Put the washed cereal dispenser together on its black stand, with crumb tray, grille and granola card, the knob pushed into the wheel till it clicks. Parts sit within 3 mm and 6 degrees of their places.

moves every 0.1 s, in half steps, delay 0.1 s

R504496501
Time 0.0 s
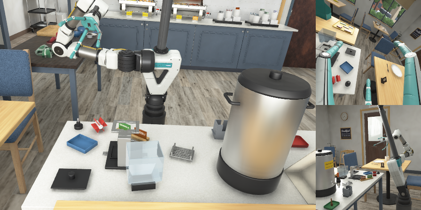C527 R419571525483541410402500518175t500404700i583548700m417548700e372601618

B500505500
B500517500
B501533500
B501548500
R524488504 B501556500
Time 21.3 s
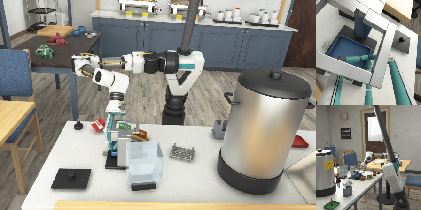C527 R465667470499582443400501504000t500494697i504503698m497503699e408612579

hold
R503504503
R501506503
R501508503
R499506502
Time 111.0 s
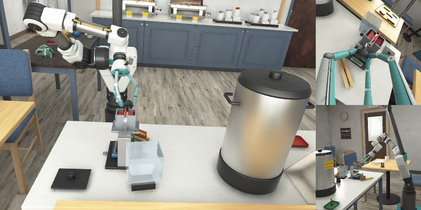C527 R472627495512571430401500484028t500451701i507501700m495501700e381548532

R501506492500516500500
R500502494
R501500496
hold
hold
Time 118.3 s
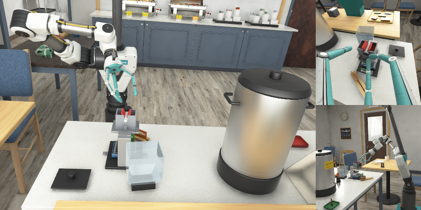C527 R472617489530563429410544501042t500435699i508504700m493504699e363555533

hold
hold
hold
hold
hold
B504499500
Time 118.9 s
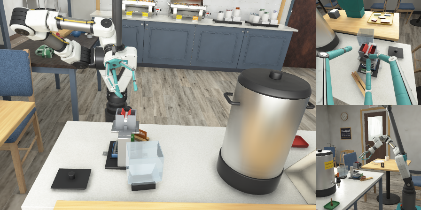C527 R471613489530563429410544501042t500435699i508504700m493504699e362554534

B516497500
B532495500
R501502496 B541493500
B540494500
B528496500
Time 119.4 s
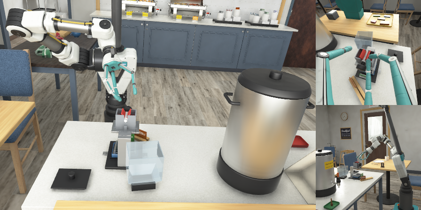C527 R471613478530564429410544501042t500435699i508504700m493504699e362554523

hold
hold
hold
hold
hold
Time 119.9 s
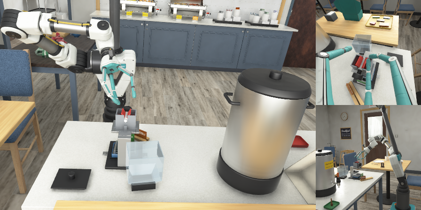C527 R472612472531563429410544501042t500435699i508504700m493504699e363553516

hold
hold
hold
R504496489499488504500t500516501i509506501m490505501
R507492473497474509500t500522500i530518500m470517500
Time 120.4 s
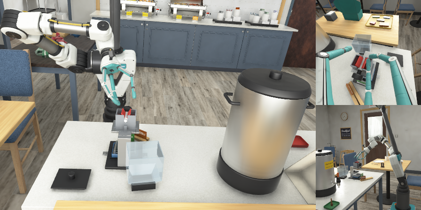C527 R471613471531563429410544501042t500435699i508504700m493504699e362554516

R511488451495456513500t500512500i533519500m467519500
R514488435493444519500t500496500i528516499m472516499
R517490426491434520500t500486500i519511499m481511499
R521494421488430521500t500484500i515509500m485509500e467576474
R526500420485428518500e479580468
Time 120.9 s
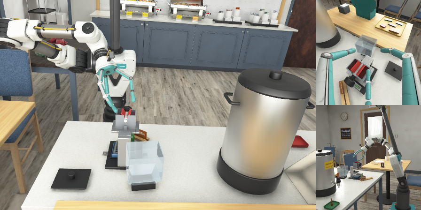C527 R474611462544566439410534472096t500445700i547527700m453527699e354564514

R527508421483426518500m493504500e497578461
R531516422481426517500m498501500
R533520423482426515500
R537526424480426514500
R537526424479426512500
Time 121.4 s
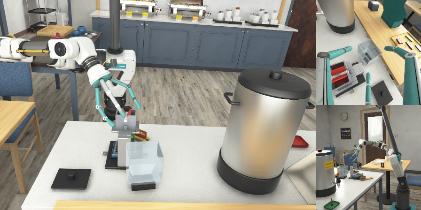C527 R481614445562568462435517426118t500435700i556533700m443533700e355580505

R537526424477426511500
R536526426478428509500
R538526426478430507500
R536524432479434505500
R532518445482446504500
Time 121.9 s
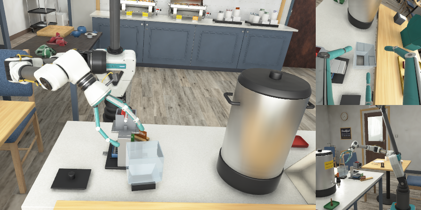C527 R489620430570571489483501401118t500435700i556533700m443533700e373595493

R522512461484460503500
R514506479489478501500
R505500493494490500500
hold
hold
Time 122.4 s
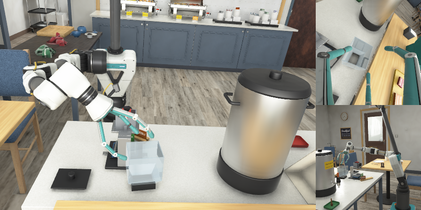C527 R493623422570571502512491401118t500435700i556533700m443533700e390598489

R501498503
Rt500486500m501500500
Rt500493502
Rt500493502
Rt500493501
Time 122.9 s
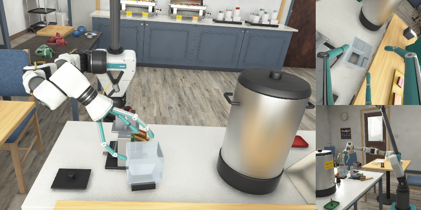C527 R493623422570571502512491401124t500425701i556533700m443533700e390598489

Rt500490500
Rt500489499
Rt500489499
Rt500489498
hold
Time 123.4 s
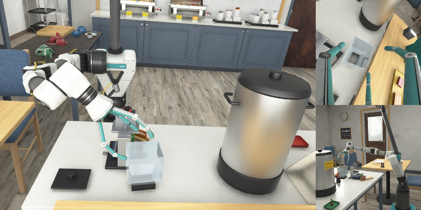C527 R493623422570571502512491401135t500408701i556533700m443533700e390598489

hold
hold
hold
R503498503
R504498506
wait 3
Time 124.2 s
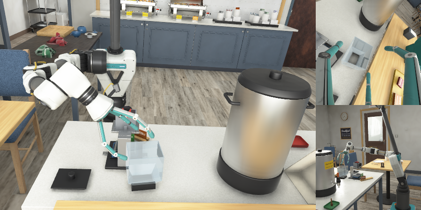C527 R494623422570571502512491401138t500404699i556533700m443533700e390598489

R503506503
R506516502
R506524502500502500500
R508526503
R509532503
R512538502
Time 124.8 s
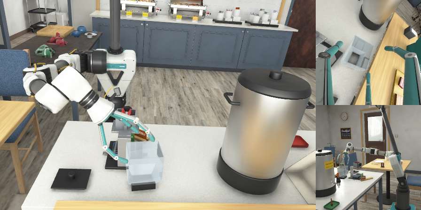C527 R494627422570571502511491401138t500404699i556533700m443533700e390600489

R516548503
R518556504
R520560505
R520560503e511528498
R518556504e510526497
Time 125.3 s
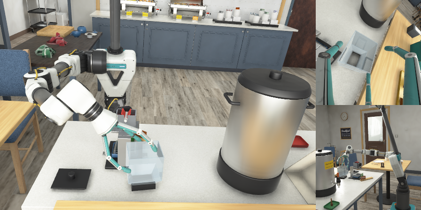C527 R497638422570571502511491401138t500404699i556533700m443533700e390606488

R516546503
R511530504
hold
hold
hold
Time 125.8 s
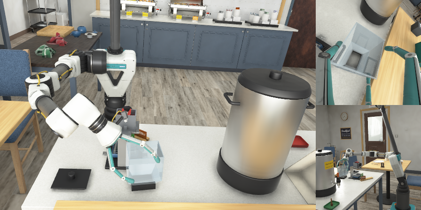C527 R500647422570571502511491401138t500404699i556533700m443533700e391610488

hold
Rt500504500i490494500m510494500
Rt500505500i485491500m516490500
Rt500506500
Rt500508500
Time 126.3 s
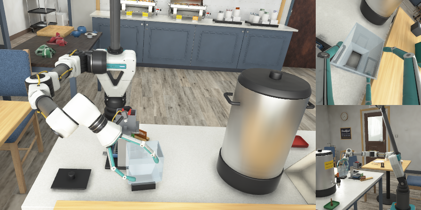C527 R500647422570571501511491401121t500408700i547527700m453527700e391610488

Rt500509501m504498500
Rt500510500i499499499m505497499
Rt500511500i498497499m506496499
Rt500513501i497495499m506494499
Rt500518502i496493499m505492499
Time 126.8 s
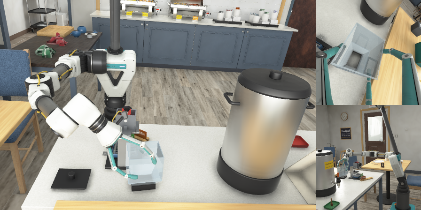C527 R500648422570571501511491401107t500416698i542526699m460526699e391610488

Rt500523503i495491499m505489500
Rt500526503i495489499m505486499
Rt500526503i495485499m505484499
hold
R501492503
R501472504
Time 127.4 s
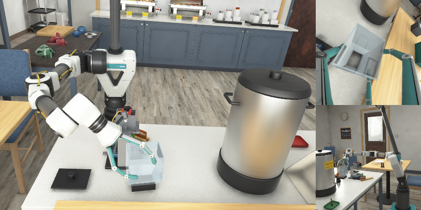C527 R500647422570571501511491401106t500419698i541527699m459526700e391609488

R499446504
R491412507502502501500
R482388511
R474372514502504501500
R469368521500506500500
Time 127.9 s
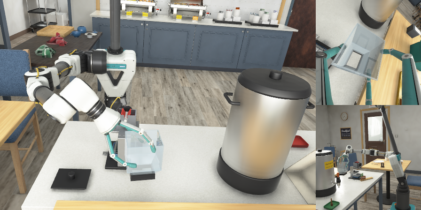C527 R498633423570571501510492401106t500418698i540526699m459526700e391603488

R468370531500506500500
R467372539500506500500
R465378553500506500500
R464386568500508500500e447442524
R460396584500508500500
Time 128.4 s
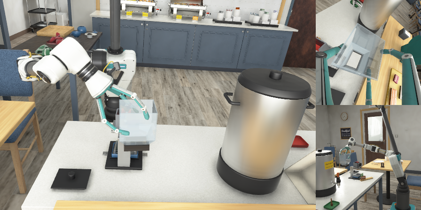C527 R491605430570571497505491401106t500418698i540526699m459526700e384590491

R460406596500510500500
R460428609502510501500
R461452618502508501500
R464474623502508501500
R466492615500506500500e422496536
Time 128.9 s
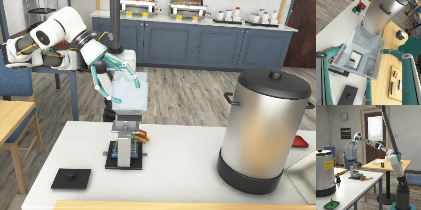C527 R482589451570571492498491400106t500418698i540526699m459526700e367580499

R477506585
R486518552502502501500
R496518524
hold
R502502507
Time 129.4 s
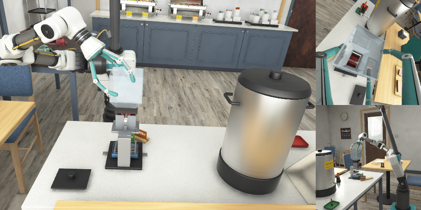C527 R478592465569571490495491401106t500418698i540526699m458526700e355580505

hold
hold
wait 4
R499500502
R500504500501500498500
R500508500
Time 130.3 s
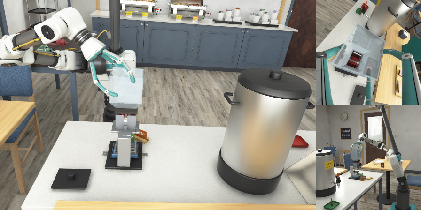C527 R478592466569571490495491401106t500418698i540526699m458526700e355580505

R501508503
R501508503
R501510504
R501512503
R501514503
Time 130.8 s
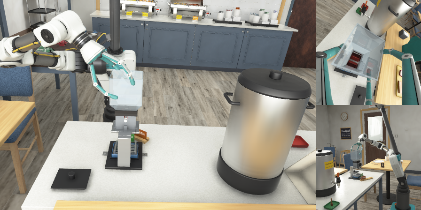C527 R478595465570571490495491401106t500418698i540526699m458526700e354582505

R501510503
R501506503
hold
hold
hold
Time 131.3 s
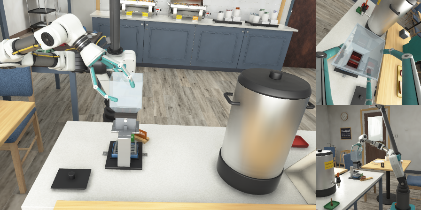C527 R478597465570571490495491401106t500418698i541526699m459526700e354583504

Rt500492500i519511499m481511499
Rt500487498i522513499m478513499
Rt500484496i522514498m478513498
R501498503t500486497i516510498m483509498
Rt500493499i509504500m490504500
Rt500495500i504500501m495501501
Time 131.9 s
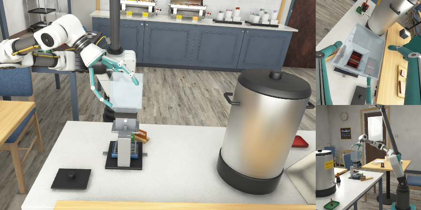C527 R478597465570571490495492400156t500401695i566541698m434540698e354584504

Rt500494499m501499501
Rt500493499i499498501m502498501
Rt500494499
Rt500497499
hold
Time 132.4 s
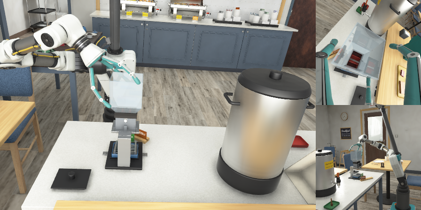C527 R478597465570571490495492400168t500389694i570541699m430540699e353584504

hold
R496476505
R487452506
R481422506e503470510
R472416507e500466513
R453448503497502501500
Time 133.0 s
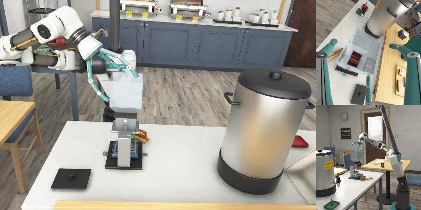C527 R475589466570571490495492400168t500389693i570541699m430540699e354581505

R430498499497504503500
R408552485496508505500
R400586478495510507500
R404610465495516509500e422558543
R415620452494518513500e436550539
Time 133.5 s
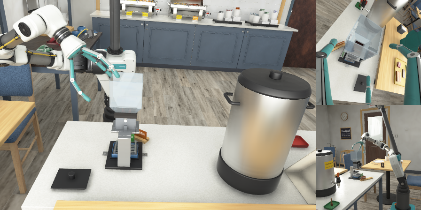C527 R458595463567572485490489401168t500389693i570541699m430540699e344584511

R432626445492524516500e453540530
R449632440493528519500e471536517
R462636438495530521500e488528504
R467638436495532521500e497526497
R470638435497532522500e506520489
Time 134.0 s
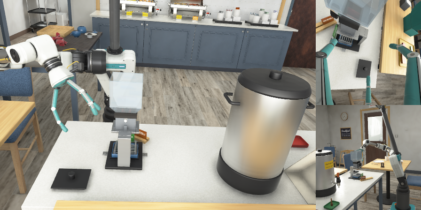C527 R444624449554579470473482405168t500389693i570540699m430540699e334592517

R471638437498532523500
R471632437500532523500
R474622440501530522500
R478600452500524517500
R483576464502518511500
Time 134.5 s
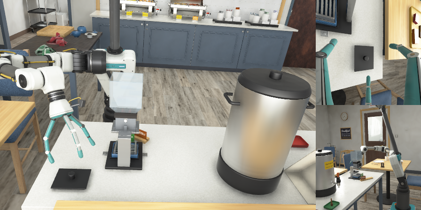C527 R435654434532586460456477413168t500389693i570540699m430540699e338596513

R489542482500510506500
R496518492
R500502500499502502500
hold
hold
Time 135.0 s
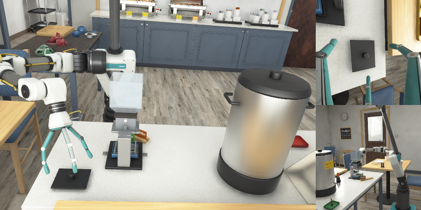C527 R433662430526587459451475416168t500389693i570540699m430540699e340599510

Rt500511505i490494500m510494500
Rt500513505i477487503m523487503
Rt500525508i477487502m523487502
Rt500526507i478487500m522487500
Rt500526506i478487499m522487499
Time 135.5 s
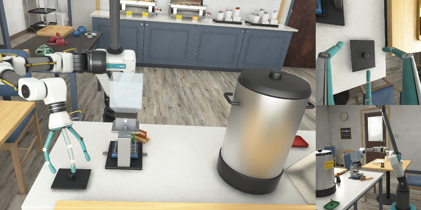C527 R433662430526587459451475416118t500412701i547527701m454527702e340598510

Rt500527504i480488499m520488499
Rt500527502i485491499m515491499
Rt500523500
Rt500517498
Rt500513498
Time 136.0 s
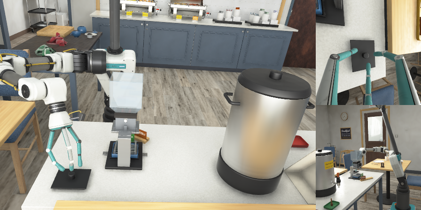C527 R433662430526587459451475416050t500455706i522513700m478512700e340598510

Rt500512497
Rt500510497
Rt500509496
R503500503t500504498
R506510502t500504498
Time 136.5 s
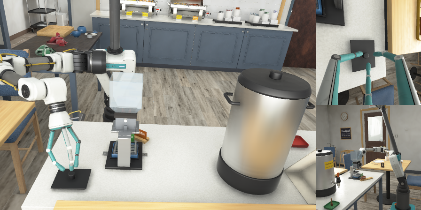C527 R433662430526587459451475416038t500473701i522512700m479512700e340598510

R508524501t500502499
R509530499
R507530498e504510495
R505528498e503508497
R503526497
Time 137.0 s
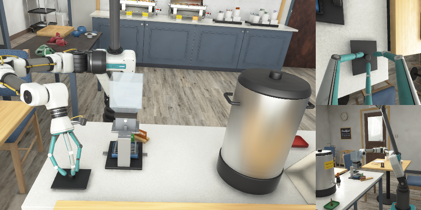C527 R434667430526587459451476416036t500476700i522512700m479512700e341600509

R503518499
hold
hold
Rt500502500i497498500m503498500
Rt500504500i495497500m504497500
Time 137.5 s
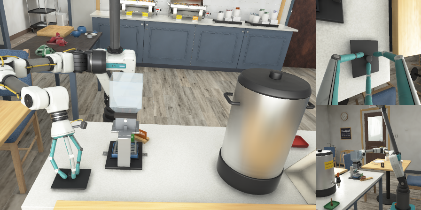C527 R435670429526587459451475416035t500477699i521512700m480512700e342601509

Rt500504500m504497500
Rt500504501i495497500m504497500
Rt500504501i495497500m504497500
Rt500504500i495497500m499500500
Rt500504499i494497498m506496498
Rt500511496i485492494m515491494
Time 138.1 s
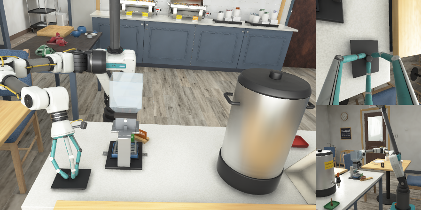C527 R435670429526587459451476416022t500483700i515509701m484510700e342601509

Rt500517493i477487489m524485490
Rt500518493i476486489m525485489
Rt500514495i480488491m520487492
Rt500511497i483491493m516488494
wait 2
R501476503
R503450503
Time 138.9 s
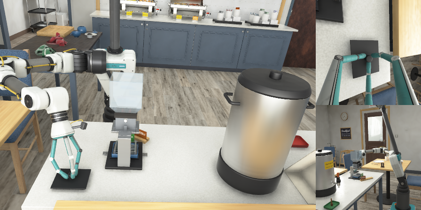C527 R434670429526588459451475416020t500484699i514508700m486509699e342601509

R513412505
R523388508t500512496i485491494m518490493
R533366509t500513495m520489492
R538356511t500515494i482489492m522488491e530438491
R542350512t500517494i479488491m524486490
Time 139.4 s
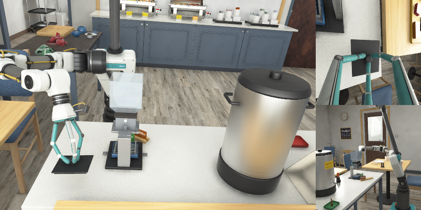C527 R438650430526587459451475416019t500484698i513508699m485509699e344594508

R544350513t500517494i478487490m525485489
R546350514
R547350516500502500500
R548350519
R550350520e563432496
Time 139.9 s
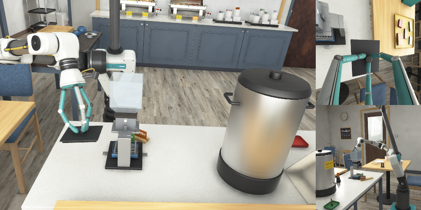C527 R447618432526587459451476416018t500485698i512508699m485509699e354580506

R552354522e568428500
R555354525e572424506
R559360537500502500500
R563366551
R565388575
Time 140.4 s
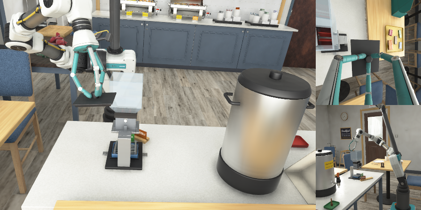C527 R459587438526588459450476417018t500485698i512508699m485509699e369563506

R568412598
R568444621
R567472631
R562494625
R553506609e512478515
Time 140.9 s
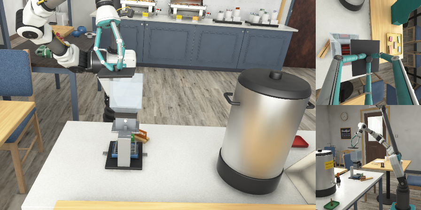C527 R473572460526587459450476417018t500485698i512508699m485509699e379551511

R537516576500500500500
R520522545
R510520520
R504514506
R503504503t499517494i479487491m525484488
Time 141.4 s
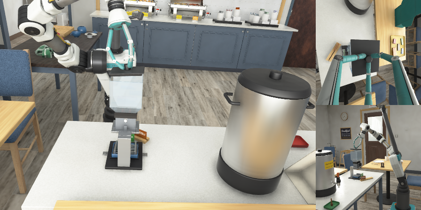C527 R479576473526587458450475417018t500485698i512508699m485509699e380548513

hold
hold
hold
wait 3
R504498501504500506500
R504500499509498510500
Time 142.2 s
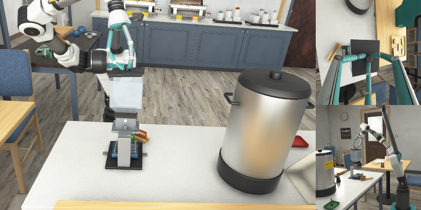C527 R479576473526587459450476417018t500485698i513507699m485509699e380549513

R505502498512498515500
R505504498512498515500
R503506499
R503508503
R501508503
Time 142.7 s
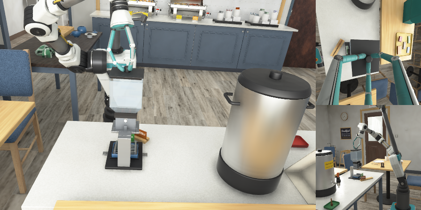C527 R480578472518592466452478415018t500485698i513507699m485509699e387548512

R501506504
R501506503
R503508503
R501510503t499517494
R501512503
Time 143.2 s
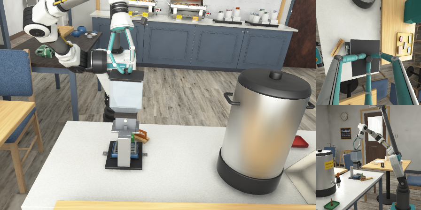C527 R479580472518592466453478415018t500485698i513507699m485509699e386549511

hold
R501504503
R501500503
Rt499517494i480488491m526484488
Rt499517494m525484488
Rt499517494
Rt499517494
Rt499517495
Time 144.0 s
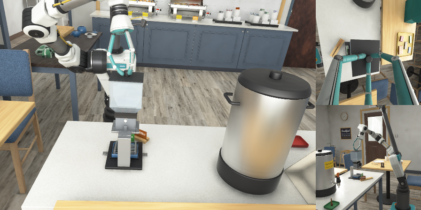C527 R479582472518592466453478415018t500484698i513507699m486509699e385550511

Rt499517495i480488492
Rt500493500i506504500m494504500
Rt500495499i505503499
Rt500496498m494503499
Rt500494499i507504500m495503500
Rt500496501i504502501m497501501
Rt500498502i502501501m500500501
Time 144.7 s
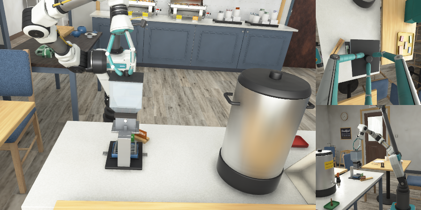C527 R479582472518592466453478415034t500477697i520512698m479513698e385550511

Rt500502502m501499502
Rt500503502
Rt500502502m501499500
R502502501m501499499
Rt500498500
Rt500495498m499500499
